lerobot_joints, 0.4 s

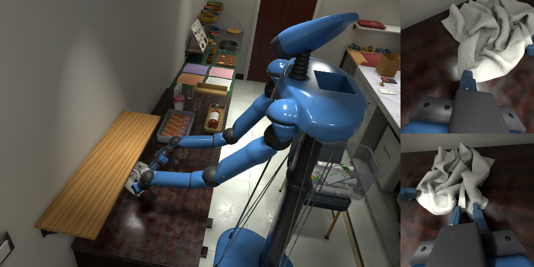R joints -11 26 59 19 -47 -17, 701 -44 22, 57 35 -75, 38 -92 -14, 27. L joints 1 35 47 24 -59 -49, 718 146 19, 41 -34 -85, -64 -77 0, 0. Torso joints 789. Base. Camera 257 1257 1247, 11 -81 -57, -98 -18 7
{"right_j1.pos": -10.6, "right_j2.pos": 26.0, "right_j3.pos": 58.8, "right_j4.pos": 19.2, "right_j5.pos": -46.7, "right_j6.pos": -16.9, "right_grip.pos": 29, "left_j1.pos": 0.6, "left_j2.pos": 35.2, "left_j3.pos": 46.8, "left_j4.pos": 23.7, "left_j5.pos": -58.8, "left_j6.pos": -48.6, "left_grip.pos": 0, "t1.pos": 789.2, "forward.pos": 0.0, "left.pos": 0.0, "turn_left.pos": 0.0}

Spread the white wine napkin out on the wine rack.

{"right_j1.pos": -10.6, "right_j2.pos": 26.5, "right_j3.pos": 57.3, "right_j4.pos": 19.6, "right_j5.pos": -46.2, "right_j6.pos": -17.3, "right_grip.pos": 29, "left_j1.pos": 4.6, "left_j2.pos": 35.4, "left_j3.pos": 46.0, "left_j4.pos": 25.1, "left_j5.pos": -60.1, "left_j6.pos": -52.9, "left_grip.pos": 3, "t1.pos": 788.8, "forward.pos": 0.0, "left.pos": 0.1, "turn_left.pos": 0.0}
